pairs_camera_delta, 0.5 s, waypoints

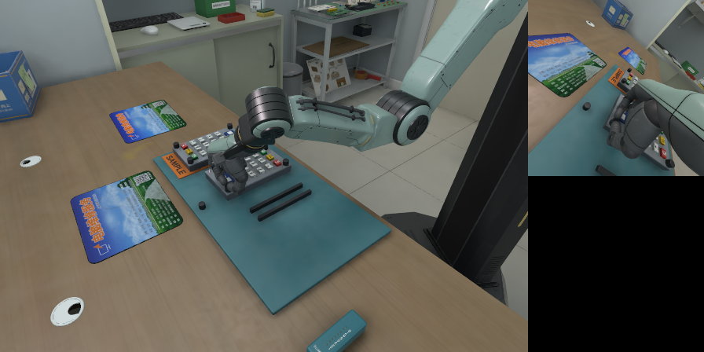R -80 25 747, 1 79 62, -62 -48 63, 1, tips 22 42 129, 25 69 131, 8 53 76, -13 51 68. Base. Camera 522, -2 -78 -62

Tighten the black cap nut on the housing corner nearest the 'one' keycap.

position x=+0 y=+2 z=-1 rotation rx=+1.2 ry=+22.0 rz=+17.0 grip=-1 thumb thumb_x=+2 thumb_y=+7 thumb_z=-3 index index_x=+1 index_y=-6 index_z=-3 middle middle_x=+0 middle_y=+0 middle_z=+0 ring ring_x=+0 ring_y=+0 ring_z=+0 | base forward=+0 left=+0 turn_left=+0.0
